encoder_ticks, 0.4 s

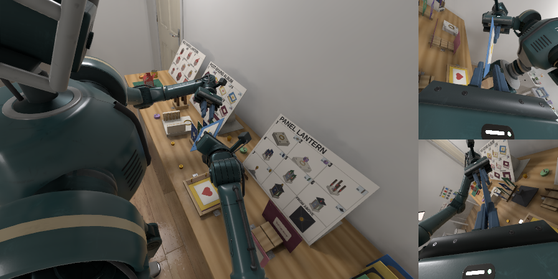R joints 48 30 -63 127 54 -40 -134, 363 99 309, 21 93 -30, 72 -36 -59, 4. L joints 34 48 -21 82 -45 105 -53, 403 237 293, -36 -91 -19, -86 25 45, 22. Torso joints 472. Base. Camera 164 -336 714, 31 69 -66, 93 -35 7
2593,2395,1332,3490,2665,1594,520,4,2430,2596,1805,2985,1534,3241,1445,22,472,0,0,2048

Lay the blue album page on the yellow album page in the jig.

2391,2431,1366,3486,2560,1707,586,0,2360,2644,1788,3116,1379,3134,1406,22,473,0,0,2048
